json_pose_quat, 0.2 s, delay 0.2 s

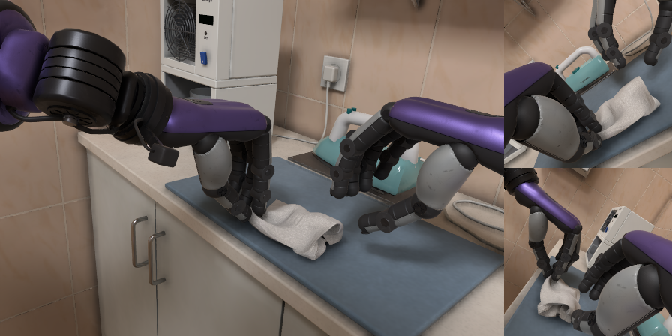R 738 -388 940, 30 43 -85, 67 54 51, 36, tips 27 51 217, 37 114 219, 7 114 219, -22 114 213, -48 117 191. L 793 -221 892, 29 -25 -93, -70 61 -38, 0, tips 26 -69 217, 37 -93 221, 7 -88 218, -22 -88 212, -48 -91 191. Camera 169 -256 1204, 93 5 -37, 8 -99 7
{"right": {"position": [0.738, -0.388, 0.940], "rotation": [0.052, 0.398, 0.876, 0.268], "gripper": 0.036, "thumb": [0.027, 0.051, 0.217], "index": [0.037, 0.114, 0.219], "middle": [0.007, 0.114, 0.219], "ring": [-0.022, 0.114, 0.213], "little": [-0.048, 0.117, 0.191]}, "left": {"position": [0.793, -0.221, 0.892], "rotation": [0.081, -0.405, 0.894, -0.175], "gripper": 0.000, "thumb": [0.026, -0.069, 0.217], "index": [0.037, -0.093, 0.221], "middle": [0.007, -0.088, 0.218], "ring": [-0.022, -0.088, 0.212], "little": [-0.048, -0.091, 0.191]}}

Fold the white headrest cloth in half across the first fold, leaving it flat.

{"right": {"position": [0.740, -0.372, 0.918], "rotation": [0.044, 0.404, 0.862, 0.304], "gripper": 0.037, "thumb": [0.027, 0.050, 0.217], "index": [0.037, 0.113, 0.219], "middle": [0.007, 0.113, 0.219]}, "left": {"position": [0.794, -0.222, 0.891], "thumb": [0.029, -0.093, 0.209], "index": [0.035, -0.076, 0.214], "middle": [0.008, -0.084, 0.216]}}
